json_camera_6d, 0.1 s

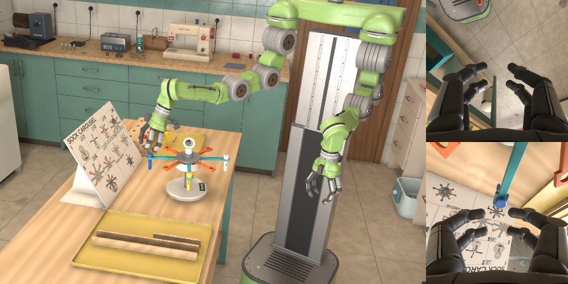R -260 23 1698, -43 87 24, 34 41 -85, 35, tips 18 -25 130, 18 25 131, -18 25 130, -18 -24 131. L 383 189 1553, -6 90 42, 69 35 -63, 35, tips 18 26 147, 18 -25 147, -18 -26 147, -18 26 147. Base. Camera 1809, 7 -90 -43
{"right": {"position": [-0.260, 0.023, 1.698], "rotation": [0.835, 0.280, 0.473, 0.343, 0.406, -0.847], "gripper": 0.035, "thumb": [0.018, -0.025, 0.130], "index": [0.018, 0.025, 0.131], "middle": [-0.018, 0.025, 0.130], "ring": [-0.018, -0.024, 0.131]}, "left": {"position": [0.383, 0.189, 1.553], "rotation": [0.718, -0.253, 0.648, 0.693, 0.346, -0.633], "gripper": 0.035, "thumb": [0.018, 0.026, 0.147], "index": [0.018, -0.025, 0.147], "middle": [-0.018, -0.026, 0.147], "ring": [-0.018, 0.026, 0.147]}, "base": [0.000, 0.000, 0.000]}

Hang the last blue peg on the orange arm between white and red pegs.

{"right": {"position": [-0.257, 0.000, 1.734], "rotation": [0.843, 0.263, 0.470, 0.343, 0.411, -0.845], "gripper": 0.035, "thumb": [0.018, -0.026, 0.131], "index": [0.018, 0.025, 0.130], "middle": [-0.018, 0.025, 0.130], "ring": [-0.018, -0.025, 0.131]}, "left": {"position": [0.384, 0.189, 1.553], "rotation": [0.718, -0.252, 0.648, 0.693, 0.346, -0.633], "gripper": 0.035, "thumb": [0.018, 0.026, 0.147], "index": [0.018, -0.025, 0.147], "middle": [-0.018, -0.026, 0.147], "ring": [-0.018, 0.026, 0.147]}, "base": [0.000, 0.000, 0.000]}
